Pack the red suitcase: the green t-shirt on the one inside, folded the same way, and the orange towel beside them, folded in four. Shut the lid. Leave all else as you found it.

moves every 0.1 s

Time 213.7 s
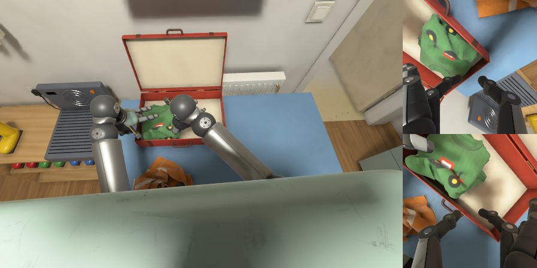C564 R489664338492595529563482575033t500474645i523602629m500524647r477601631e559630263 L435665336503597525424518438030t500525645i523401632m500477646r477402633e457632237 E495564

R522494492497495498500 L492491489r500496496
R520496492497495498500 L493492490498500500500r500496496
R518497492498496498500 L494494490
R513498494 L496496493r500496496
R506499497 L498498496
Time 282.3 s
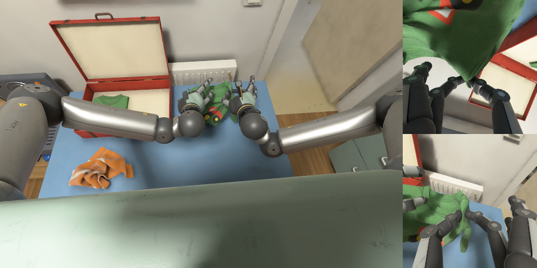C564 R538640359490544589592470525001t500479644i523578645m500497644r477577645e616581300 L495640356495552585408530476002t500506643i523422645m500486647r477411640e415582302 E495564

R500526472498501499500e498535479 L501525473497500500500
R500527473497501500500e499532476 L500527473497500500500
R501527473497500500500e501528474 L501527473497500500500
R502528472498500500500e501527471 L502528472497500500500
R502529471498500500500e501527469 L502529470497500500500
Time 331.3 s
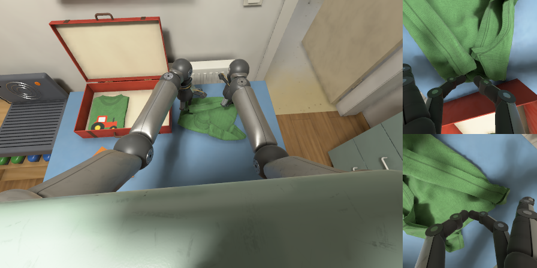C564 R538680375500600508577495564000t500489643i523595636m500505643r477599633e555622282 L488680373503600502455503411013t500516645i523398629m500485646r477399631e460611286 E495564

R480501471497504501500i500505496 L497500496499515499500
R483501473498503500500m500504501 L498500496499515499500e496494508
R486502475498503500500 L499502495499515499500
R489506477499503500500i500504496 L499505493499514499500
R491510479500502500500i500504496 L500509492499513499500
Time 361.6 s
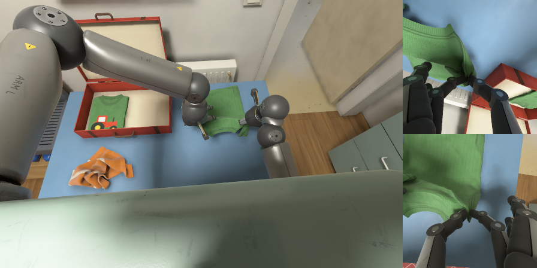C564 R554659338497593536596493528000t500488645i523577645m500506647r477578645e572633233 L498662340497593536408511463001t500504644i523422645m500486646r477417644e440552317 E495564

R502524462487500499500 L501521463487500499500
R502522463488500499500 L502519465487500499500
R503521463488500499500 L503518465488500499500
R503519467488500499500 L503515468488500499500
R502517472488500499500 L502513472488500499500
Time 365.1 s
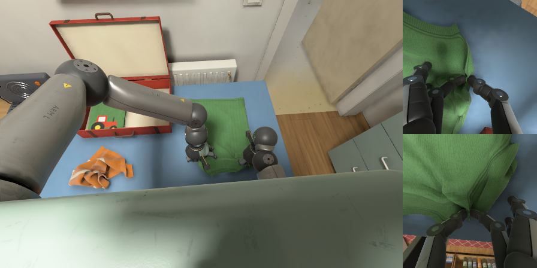C564 R557690305501600495596501529000t500488645i523577645m500506647r477578645e573631220 L501690308500600495408498461001t500504644i523422645m500486646r477417644e441574312 E495564

R500500497502500500500
hold
R499500499 L499500499
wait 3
Rt500512495i500503499m500481490r500502499 Lt500491495i500498499m500518493r500493496
Rt500502498i500512494m500496496r500512494 Lt500503499i500489494m500507497r500488492
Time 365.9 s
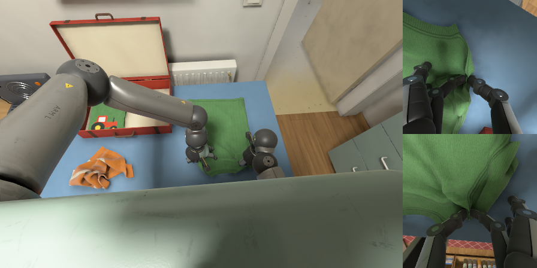C564 R557691304501600497596500529000t500488645i523578645m500506647r477578645e572630218 L501690308500600496408498461001t500505644i523422645m500486646r477416643e442574312 E495564

Rt500490500i500517490m500513499r500514492 Lt500517501i500483490m500494500r500483488
Rt500486500i500516490m500519500r500520486 Lt500521501i500481488m500489501r500486489
Rt500485501i500513491m500520501r500515489 Lt500521500i500484489m500486501
Rt500491500i500510492m500511500r500511491 Lt500512500m500492501r500493494
Rt500496500m500504500r500505496 Lt500505500r500494494
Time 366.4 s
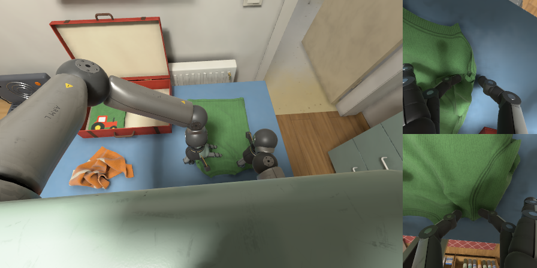C564 R557691304501600497596500529033t500474645i523600632m500525647r477602630e572630218 L501690308500600496408498461033t500526645i523398630m500475646r477402633e442574312 E495564

Rt500499500 Lr500496496
Ri500504497r500502498 Lr500497497
Rr500501499 Lr500498498
Ri500503497 Lt500499500
Ri500501499r500502498
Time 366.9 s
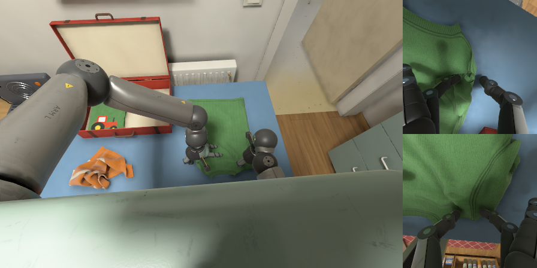C564 R557691304501600497596500529035t500473645i523603629m500525647r477601630e572630218 L501690308500600496408498461035t500527645i523397629m500475647r477401632e442574312 E495564

Rr500502498
R500495499500499500500 L500495499
R500487498501498500500 L500488498501499500500r500497498
R500481498502498500500 L499481497502498500500
R501478498502498501500 L498477497502498500500r500496496
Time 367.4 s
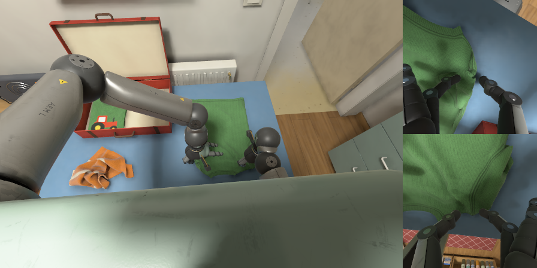C564 R557685304500600499595500531035t500473645i523603629m500525647r477601631e574630217 L501685307500600498409499460034t500527645i523397629m500475647r477399631e441572313 E495564

R502478498502496501500 L497477497502497500500r500498498
R502480499502494500500 L497479497503495500500
R505482500502492499500 L494481497504492500500e492487503
R509483500502490500500 L491481496504489499500
R514484501502488500500 L486482496504488499500
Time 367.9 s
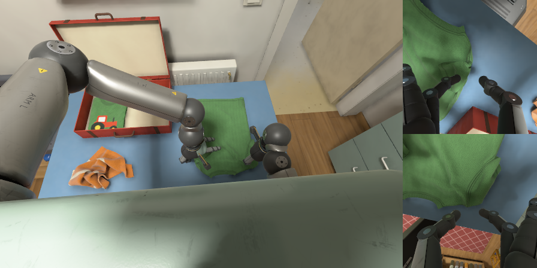C564 R561675304500600503589499545035t500473645i523603629m500525647r477601631e576629215 L497673306501600504415503447034t500527645i523397629m500475647r477398629e435565314 E495564

R517485502502487499500 L481483496504488499500
R521487504502487499500 L476484497504488500500
R525488505502488500500 L474486497504488500500
R528490506502489500500 L471488496504488499500
R530492507502489499500 L469490497503489499500e471490493
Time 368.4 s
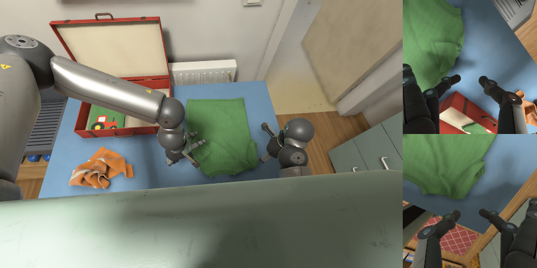C564 R574668307499600506577497564035t500473645i523603629m500525647r477601631e570630216 L484666305500599512430509430034t500527645i523397629m500475647r477398629e422561312 E495564

R530494507501489499500 L469493497503490500500
R529495507501490499500 L470495498503490500500
R527497506502492499500 L473496498503492500500
R525498505502493499500 L475497498503493500500
R518499503501495500500 L482499498502495500500
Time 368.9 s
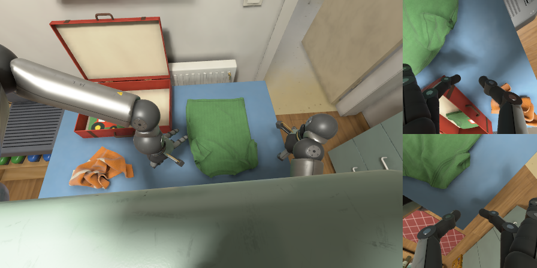C564 R589667311499600509565494575035t500473645i523603629m500525647r477601631e564632222 L469664304498599517442513420034t500527645i523397629m500475647r477398629e408558307 E495564

L491500498
R501499500500499499500
R501499499
hold
Le497505498
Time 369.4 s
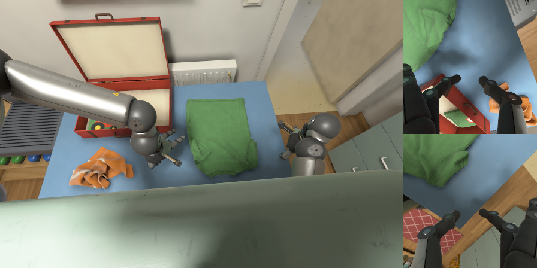C564 R590667311499600509564494576035t500473645i523603629m500525647r477601631e564632224 L468664304498598517442513420034t500527645i523397629m500475647r477398629e406558306 E495564

Le491516493
Le488525488
Le488528486
Le489529485
Le492528485
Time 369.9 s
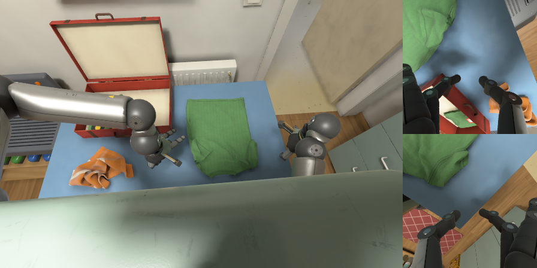C564 R590667311499600509564494576035t500473645i523603629m500525647r477601631e564632224 L468664304498599517442513419034t500527645i523397629m500475647r477398629e401570300 E495564

Le494527485
Le496520489
hold
hold
hold
L500498500
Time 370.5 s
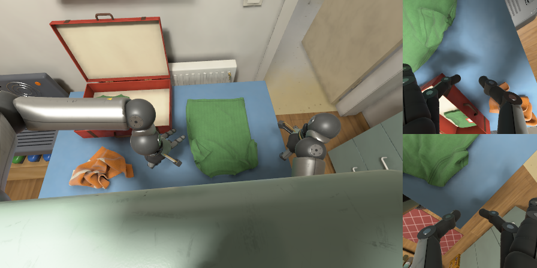C564 R590667311499600509564494576035t500473645i523603629m500525647r477601631e564632224 L468664304498598517442513420034t500527645i523397629m500475647r477398629e399578296 E495564

L501490502501498500500e501489507
L502480505502497499500e504477512
L502472507503496499500e505466516
L503467508503495499500e507463516
L503464510503494499500e509456516
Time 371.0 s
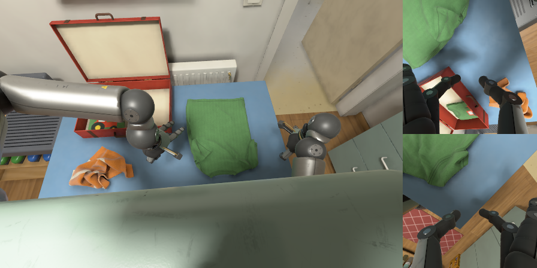C564 R590667311499600509564494576035t500473645i523603629m500525647r477601631e564632224 L469653307499598521447517417034t500527645i523397629m500475647r477398629e401565302 E495564

L503466509503494499500e511452514
L503470508503495500500e510458511
Re498500502 L502476506502497500500e507467506
L501486503e503481503
L500496500500499500500e502493501
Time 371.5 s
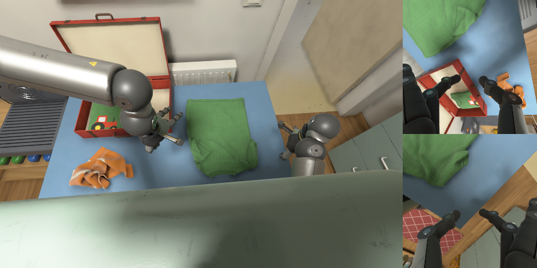C564 R590667311499600509564494576035t500473645i523603629m500525647r477601631e563632224 L470639312498597525454521414034t500527645i523397629m500475647r477398629e405546307 E495564

hold
hold
hold
L501499500501501500500
L504499501501502499500
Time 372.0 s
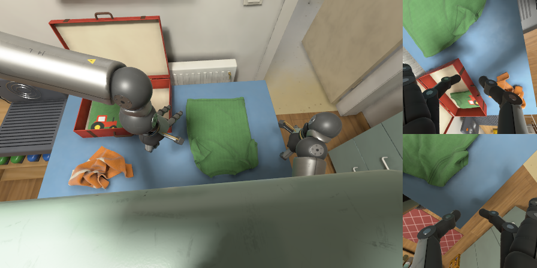C564 R590666311499600509564494576035t500473645i523603629m500525647r477601631e564632224 L470638312498597526454522414034t500527645i523397629m500475647r477398629e406544307 E495564

L509498504501503498500
Re501499501 L515497507501505497500e501508501
L520496510502507497500e501511502
L525495512502509496500e504511501
L529493515503510495500e505511501
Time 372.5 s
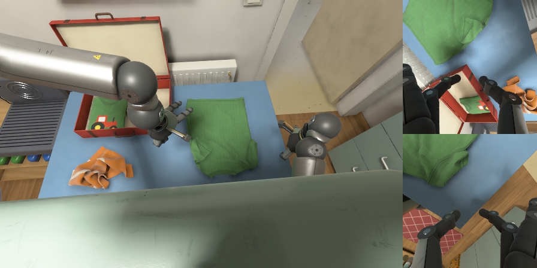C564 R590667312499600509564494576035t500473645i523603629m500525647r477601631e564632224 L479637317505596528446526420034t500527645i523397629m500475647r477398629e407549308 E495564

L533492517504511495500e505514503
L535490520505512494500e506517501
L537486523506513494500e505519501
L538483525507514493500e505519500
L539481527508513493500e506522500
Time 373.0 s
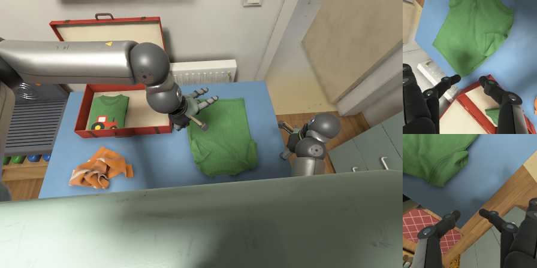C564 R590667311499600509564494576035t500473645i523603629m500525647r477601631e564632224 L499631329523592533433539437034t500527645i523397629m500475647r477398629e411557309 E495564

L537479530509513493500e508523499
L535477532509513493500e508524498
L530476535510512494500e507526497
L525475538511511494500e508528495
L519477540512510495500e508528494
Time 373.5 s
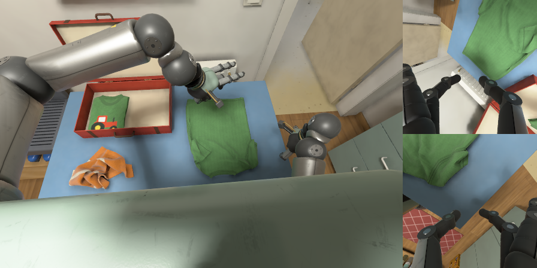C564 R590667311499600509564494576035t500473645i523603629m500525647r477601631e564632223 L516620346539583540427554459034t500527645i523397629m500475647r477398629e416570308 E495564

L512478542512508496500e509529493
L505481543512507497500e509529492
L498486543511505498500e509530490
L498492546510500495500e513535487
L503500545508489490500e519542482
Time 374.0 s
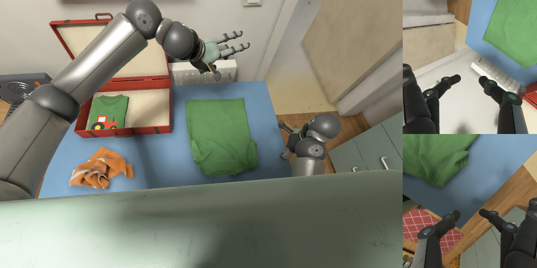C564 R590667311499600509564494576035t500473645i523603629m500525647r477601631e564632223 L520610373550570551428566481034t500527645i523397629m500475647r477398629e422586303 E495564

L505509539504479486500e523546477
L500518531499472485500e525546473
L489528523495470487500e525543470
L478536515492469489500e522537469
L471535508489467489500e518530471
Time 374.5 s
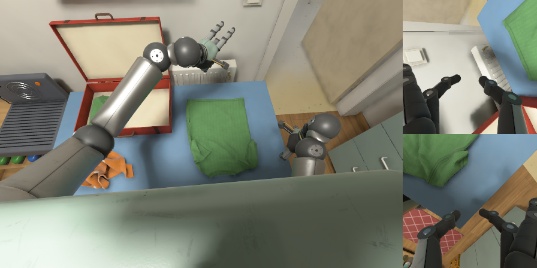C564 R590667311499600509564494576035t500473645i523603629m500525647r477601631e563632223 L516622390536563569462577450034t500527645i523397629m500475647r477398629e435609289 E495564

L468526502489466488500e512522477
L467519497490466488500e508516481
L465517493489469491500e509512485
L463515491487475497500e513507492
L466513490484484504500e517502499
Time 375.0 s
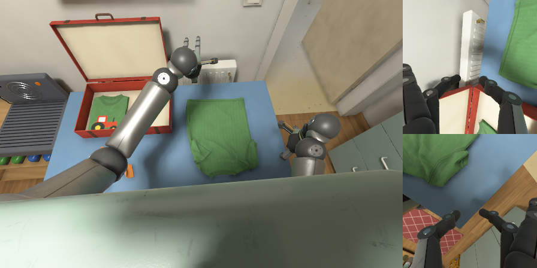C564 R590667311499600509564494576035t500473645i523603629m500525647r477601631e563632224 L496635389507575566510565425034t500527645i523397629m500475647r477398629e443618279 E495564

L473511489482493507500e519498503
L481509487483498506500e518497505
L486508484484499504500
R499499499 L491507483485500503500
L494506484486501501500
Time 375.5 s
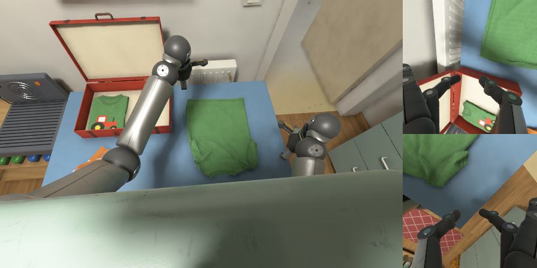C564 R590667311499600509564494576035t500473645i523603629m500525647r477601631e563632224 L486642381497592539511539409034t500527645i523397629m500475647r477398629e451617280 E495564

L496504486489502500500
L498504488492502500500
L499502492494501500500
L499500495e500497503
L499499498499500500500
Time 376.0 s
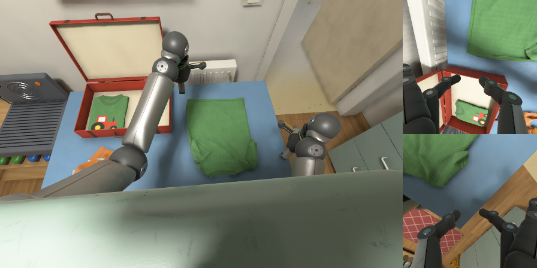C564 R590667311499600509564494576035t500473645i523603629m500525647r477601631e563632224 L485644376498597526508526404034t500527645i523397629m500475647r477398629e455617280 E495564

hold
hold
hold
R499502499e500504502 L499502499e500503501
R499510499e500511502 L499509499e500511501
R500518499e500519502 L499518499e501518500
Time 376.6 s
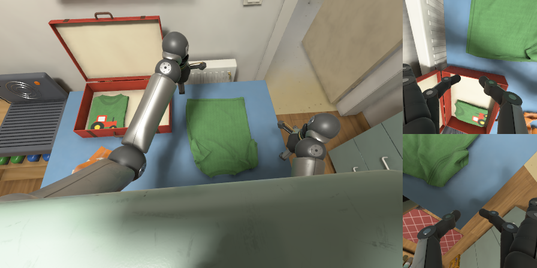C564 R590667312499600509564494576035t500473645i523603629m500525647r477601631e563632224 L485644376498597526508526404034t500527645i523397629m500475647r477398629e455617281 E495564

R500523499e500522501 L500524499e501522500
R500524500e500522501 L500524499e500522500
R499522499e500522501 L499522499e500521500
R499516499e502521502 L499517499e500520501
R499508499e503515502 L500508499e501513502
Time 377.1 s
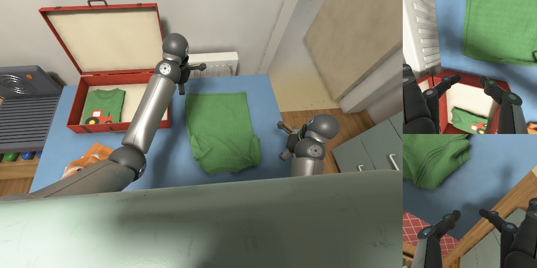C564 R590667311499600509564494576035t500473645i523603629m500525647r477601631e563632223 L485645376498597526508526404034t500527645i523397629m500475647r477398629e455617280 E495564

Re502506502 Le501504502
hold
hold
hold
R493496500500501501500t500499500m500501500 L499502500500500499500t500501500
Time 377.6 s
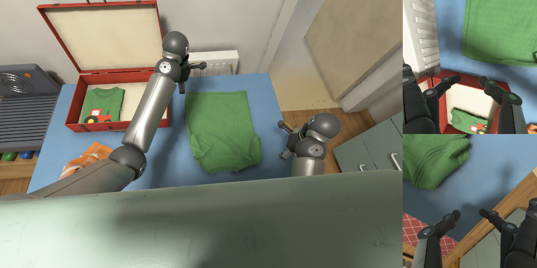C564 R590667312499600509564494576035t500473645i523603629m500525647r477601631e563632224 L485644376498597526508526404034t500527645i523397629m500475647r477398629e455616281 E495564

R486492502500502501500t500497500m500503500 L499504501499500498500t500502500m500498500
R482489503500503500500 L499505501498501498500
R480488502500504500500 L499505501498501498500
R477488502499504501500 L500505502498500498500
R475488503499504502500 L499506503498500498500
